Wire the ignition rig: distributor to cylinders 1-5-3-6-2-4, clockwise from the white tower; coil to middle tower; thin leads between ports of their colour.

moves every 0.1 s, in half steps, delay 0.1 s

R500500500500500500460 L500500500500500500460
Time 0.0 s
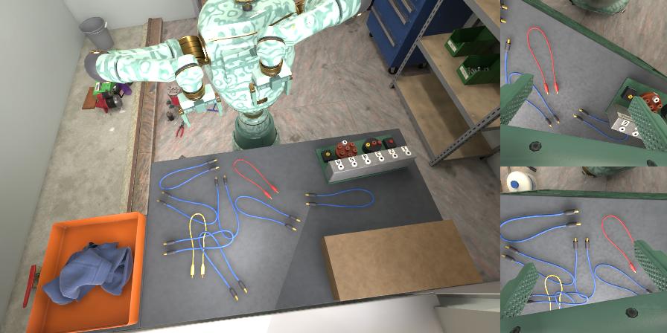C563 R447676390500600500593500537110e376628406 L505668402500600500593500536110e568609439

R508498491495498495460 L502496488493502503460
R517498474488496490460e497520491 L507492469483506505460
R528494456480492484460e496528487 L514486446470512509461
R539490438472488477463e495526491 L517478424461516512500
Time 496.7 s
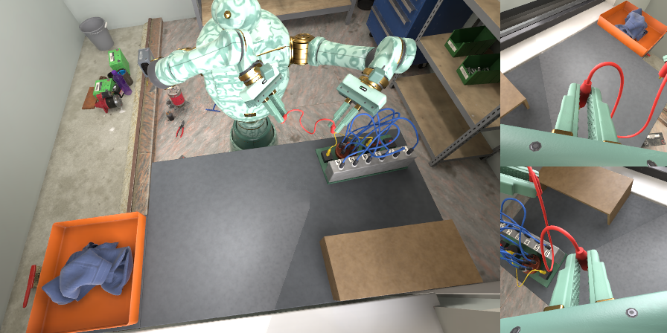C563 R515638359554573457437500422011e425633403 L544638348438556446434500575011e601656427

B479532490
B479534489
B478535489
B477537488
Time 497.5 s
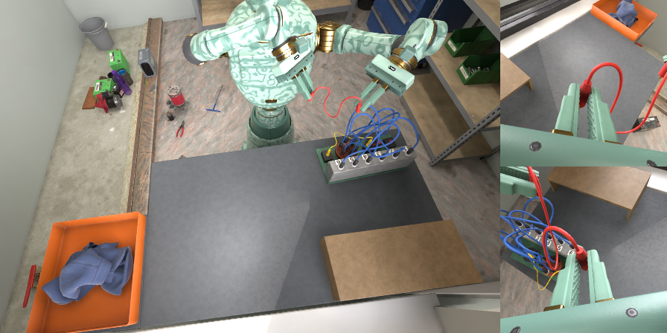C563 R538638380550573453431500427011e453633431 L566638366434556450440500580011e631656442

B474541487
B474542486
B473542486
B472543486
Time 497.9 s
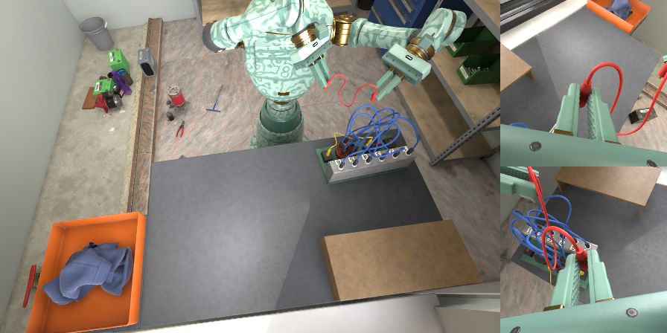C563 R549638389548573451429500430011e464633442 L577638374432556453443500582011e642656447

B473543487
B473543486
B473543486
B473542486
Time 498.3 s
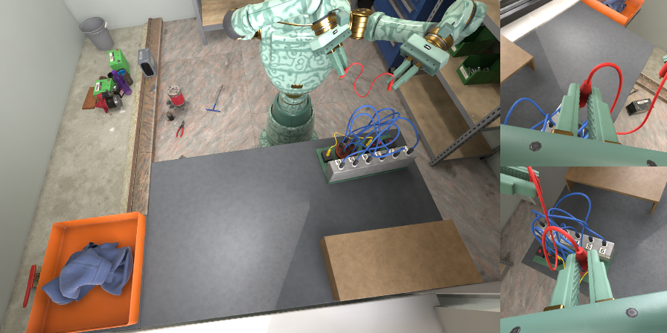C563 R564638399546573449426500433011e480633456 L590638383430556456447500585011e659656453

B474542487
B474541487
B474541487
B474541487
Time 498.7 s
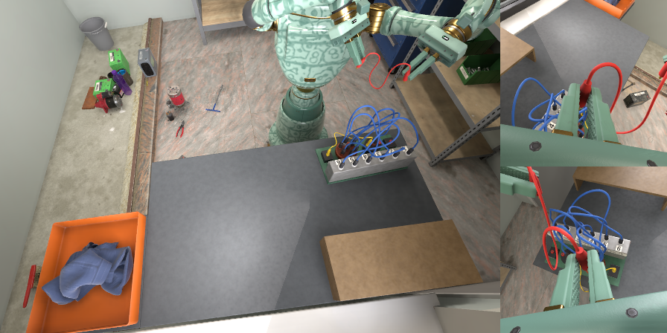C563 R578638408544573447423500436011e497633469 L604638392428556459450500587011e675656458

B475540487
B476538487
B476537488
B477536488
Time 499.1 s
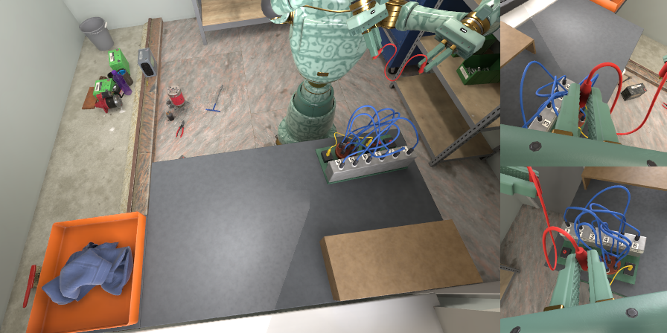C563 R592638417542573445420500439011e513633480 L617638399427556462454500589011e691656463

B478535489
B479533490
B480531490
B481530490
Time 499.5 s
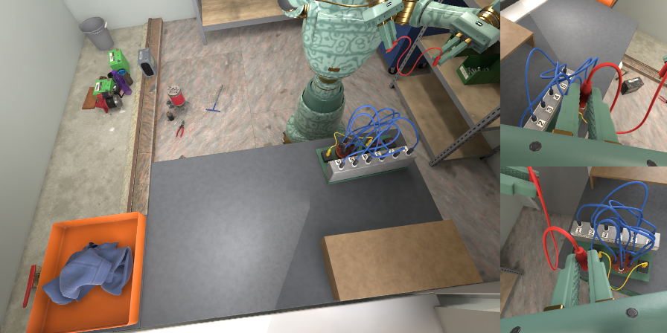C563 R604638424540573444418500442011e528633490 L629638405425556464457500590011e705656466

B482528490
B483526491
B484525492
B485523493
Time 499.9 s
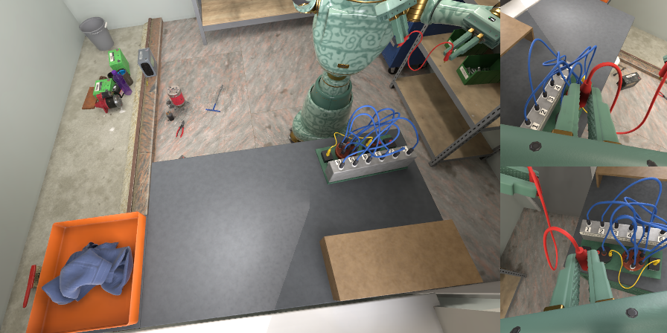C563 R614638429538573443417500445011e540633497 L638638410424556466460500592011e716656468

B487520494
B489518494
B490516494
B491514495
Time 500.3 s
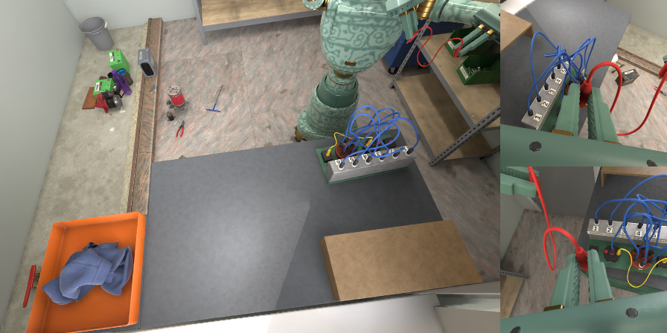C563 R622638433537573442416500446011e549633503 L646638413424556468462500592011e724656470

B492512497
B494510497
B495507498
B497504499
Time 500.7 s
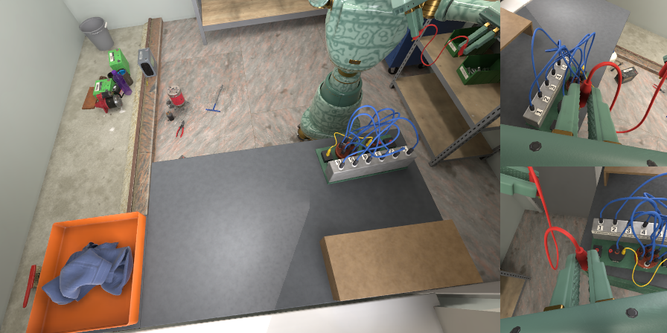C563 R626638435536573442415500447011e555633506 L650638415423556469463500593011e729656471

B499502499
hold
hold
hold
